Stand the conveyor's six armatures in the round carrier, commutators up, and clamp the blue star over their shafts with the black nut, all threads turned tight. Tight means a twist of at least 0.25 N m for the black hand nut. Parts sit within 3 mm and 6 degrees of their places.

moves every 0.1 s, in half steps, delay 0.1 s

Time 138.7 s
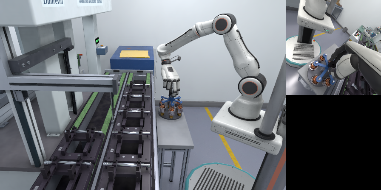C526 R553635536501600499495499400027t522544676i533592678m508594677r486560580l469559572e612519510

R502498499499618503500
R502498499499620503500
R502498499501620502500
R502498499503616501500
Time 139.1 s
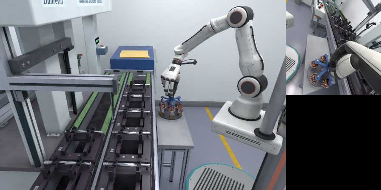C526 R553635535501600499426500433027t523544676i533592678m508593677r486560580l469559572e629510501

R502498499503606501500
R502498499504596502500
R503498501504576502500t501531489r499502499
R503498501503560501500
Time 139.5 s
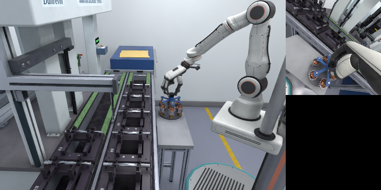C526 R553636535501600498400501498027t523544676i533592678m508593677r486560580l469559572e642505486

R501498502502552499500
R500498500503550498500t500524492i498486496m500487495
R501498502504532500500t500509498i499495499m500495499r500499500
Rt500499500i500501500m500501500
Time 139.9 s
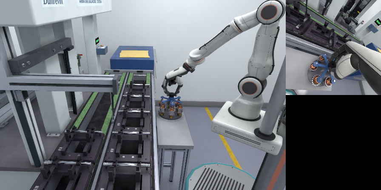C526 R553636535501600499405501532028t522544676i533592678m508594677r485561579l469559572e647505480

Ri500501500m500501500
R501500502500492500500t500499500i500502500m500502500
R503500501500472500500t499498500i500502500m500502500r500501500
R501500502500450500500t499494500i500505500m500505500r500500501l500499501
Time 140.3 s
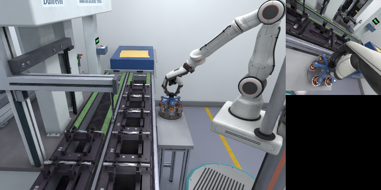C526 R553635535501600499403501525033t523541676i534596678m508596678r486560580l469559572e646505481

R501498502500438500500t499491500i500506500m500507500r500498506l501498505
R501500502500434500500t499493500m500504500r500498505l500498504
R501500502500420500500i500502500m500501500r500498509l501498508
R499500503497404499500l500499505
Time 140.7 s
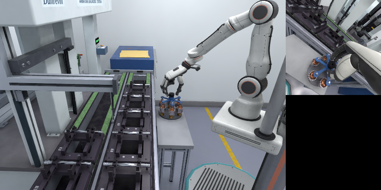C526 R553635535500600501403501475047t522533676i534601678m508602678r486558586l469557577e639506489

R500500504497390499500i500499500r500499506l501500504
R502502503497382499500l501500502
R502502503497380499500r500500503l501500502
R502500503499378498500l500500502
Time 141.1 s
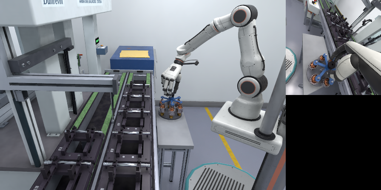C526 R552635536499600500464500407047t522533676i534601678m508601678r486557592l470556583e623513505

R501502502499382498500r500500502l500500502
R500502500499380498500
R500502500501382497500l501499501
R500502500501382497500
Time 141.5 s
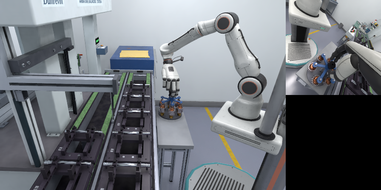C526 R552635536498600499539500408047t522533676i534601678m508601678r486557594l469556584e608521510

R500502500502382496500
R500500500502380496500i500498500
R500498500502382496500t500505501i500493500m501494501
R500498500502384499500t500510501i500487500m501489501
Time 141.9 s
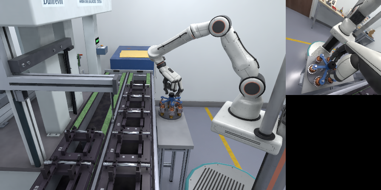C526 R552636536500600498598500481041t522535677i534596678m509598678r486557594l470555584e601522502

R500496500502418499500t500511500m500488500
R502496499503462498500t500505500m500493500
Rt499502499m500497498
R501496502502498499500t501516495i498491497m500491496r500500497l500501498
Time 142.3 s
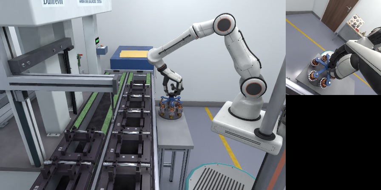C526 R552635536501600499600499508030t522540677i534590679m509592679r486557594l470555584e603520496

Rt502529491i498485495m499485494r500500496l501500496
R500496500500500500500t503536487i497481493m499482492r500500496l501501496
R501496502500532500500t503534488m499482492r500500496l501501496
R503496501500578500500m499481492r500500496l501501496
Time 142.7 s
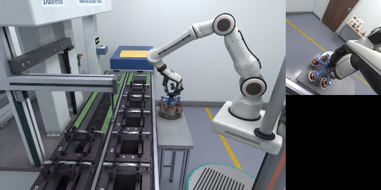C526 R552636536501600499600499499025t521543676i534588678m509591678r486557589l470556580e602520498

R504496502500604500500r500501496
R504496502498610501500t504531489i497483495m499482493r500501496l500501497
R503496501498612501500t504530490i497484495m499483493r500501496l500501497
R503496501497612502500t504528490r500501496l500501497
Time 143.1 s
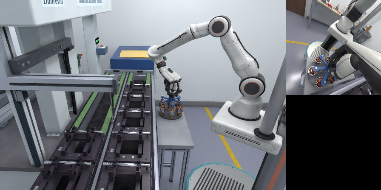C526 R552636536501600500569500428025t521543676i534588678m509591678r486558584l470558576e602523508

R503494501498610504500t504527491i497485495m499484494r499501496l500501497
R503494501498612504500t503525492i497486495m500485494
R503494501499610503500r499502498l500501498
R503494501498612501500t503524492
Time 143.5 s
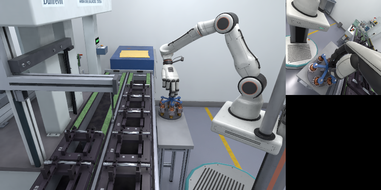C526 R553636536501600500494500400025t520543676i534588678m509592678r486559581l469559573e614518510

R501494502499596503500t504524493r500502499
R501494502499574503500t506524493i498487496r500502499
R499494503501562502500t507525493
R499494503501558502500t509525492
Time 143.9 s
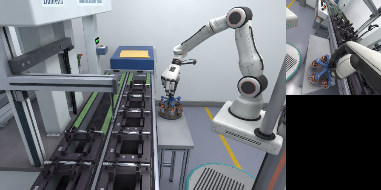C526 R553636535501600499436500423025t516543676i535587678m510593679r486561579l469559572e625511504

R500494504502558503500t510524493
R499496505501558502500
R499496505503544501500t513523494i497490497
hold
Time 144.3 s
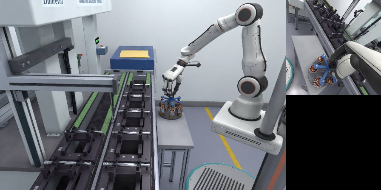C526 R553636534501600499415500447025t514543676i535586678m511594679r486561579l469559572e632508497

Rt516522494m498484494
Rt516522494i497491497
Rt513519494i497492497m498486495
Rt503508498i499497499m499494498
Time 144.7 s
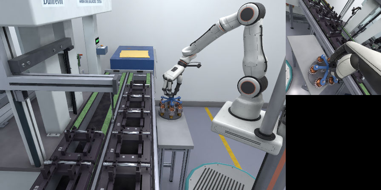C526 R553636534501600499415500448026t520543676i535586678m510594679r486561579l469559572e633508496

Rt496499500i500501500m501500500
Rt496498500i500501500m500501500
Rt497498500i500502500m500501500
R498496508t498497500i499502500m499501500
Rt499496500i499502500m500503500
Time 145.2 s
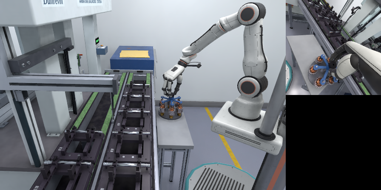C526 R553635535501600499414500449033t516540676i536591679m511597679r486561579l469559572e633508496

Rt502491500i499510499m499508499r500497504l501498505
Rt504493500i499511499m499506499r500496506l500498504
Ri498510499m499501499r500499507l501497508
Rt503499500i499502500m499497499r500499504l500499504
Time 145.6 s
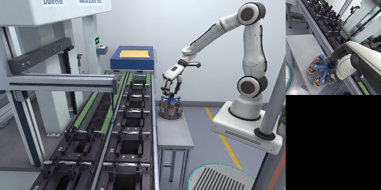C526 R553635536501600500413500450049t520533676i534603678m510602678r486558586l469556578e633508496

R502490499t502495500i499504500m499502499r500500503
R502476499t501489500i500508500m500509500r500500503l500500502
R502462499t501489500i500510500m500511500r500500503l501500502
R502450499i500506500r500500503l501500502
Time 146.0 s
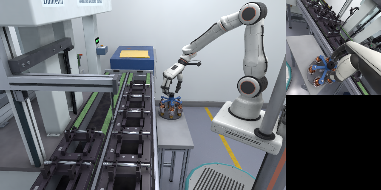C526 R553630535500600500413500450067t521523676i534611678m509611678r486558590l469556581e635507494

R502436499t500497500r500500503l501500502
R502424499r500500503l500500503
R502420499
R500420500r500499502l501499502
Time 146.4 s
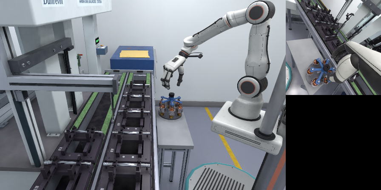C526 R553616535500600500413500450070t521521676i534612678m509612678r486558593l469556584e641505488

R502430499
R502440499
R501454502
R501468502
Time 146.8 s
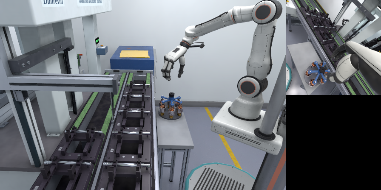C526 R553602536500600500413501450070t521521676i534612678m509612678r486557594l470555585e644505484

R500482500
R502494499
R502498499498500501500
hold
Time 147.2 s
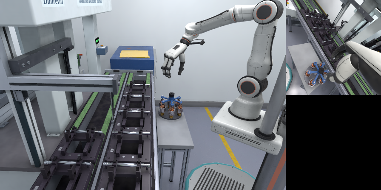C526 R553600535500600500413500450070t521521676i534612678m509612678r486557594l470555585e645505483

hold
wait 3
R500502500
hold
hold
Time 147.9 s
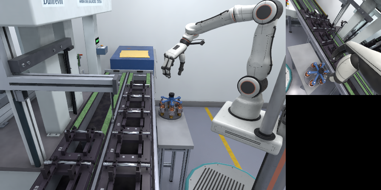C526 R553601535500600499413500450070t521521676i534612678m509612678r486557594l470555585e644505484

hold
hold
hold
hold
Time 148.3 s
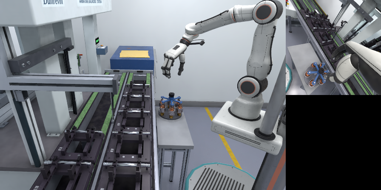C526 R553601535500600499413500450070t521521676i534612678m509612678r486557594l470555585e644505484

hold
hold
hold
hold
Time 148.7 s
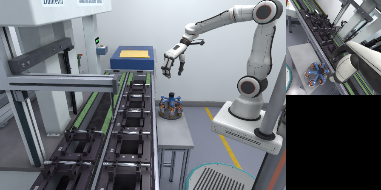C526 R553601535500600499413500450070t521521676i534612678m509612678r486557594l470555585e644505484

done
